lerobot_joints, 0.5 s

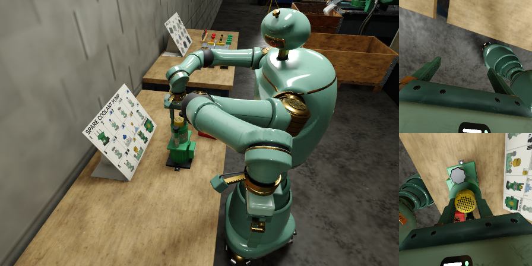R joints 98 2 -86 81 -129 115 134, 466 55 233, 1 0 -100, 100 -6 1, 45. L joints 111 14 68 109 25 129 5, 205 580 360, 0 0 -100, 0 -100 0, 110. Torso joints 318. Base. Camera 299 899 853, 7 -78 -63, -99 -10 2
{"right_j1.pos": 97.9, "right_j2.pos": 2.0, "right_j3.pos": -85.5, "right_j4.pos": 81.2, "right_j5.pos": -129.4, "right_j6.pos": 115.3, "right_j7.pos": 134.2, "right_grip.pos": 41, "left_j1.pos": 110.8, "left_j2.pos": 14.1, "left_j3.pos": 68.0, "left_j4.pos": 109.4, "left_j5.pos": 24.7, "left_j6.pos": 129.4, "left_j7.pos": 5.3, "left_grip.pos": 100, "t1.pos": 317.9, "forward.pos": 0.0, "left.pos": 0.0, "turn_left.pos": 0.0}

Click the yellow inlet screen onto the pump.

{"right_j1.pos": 97.9, "right_j2.pos": 2.0, "right_j3.pos": -85.6, "right_j4.pos": 81.2, "right_j5.pos": -129.3, "right_j6.pos": 115.3, "right_j7.pos": 134.2, "right_grip.pos": 55, "left_j1.pos": 110.8, "left_j2.pos": 14.1, "left_j3.pos": 68.0, "left_j4.pos": 109.4, "left_j5.pos": 24.7, "left_j6.pos": 129.4, "left_j7.pos": 5.3, "left_grip.pos": 100, "t1.pos": 318.3, "forward.pos": 0.0, "left.pos": 0.0, "turn_left.pos": 0.0}
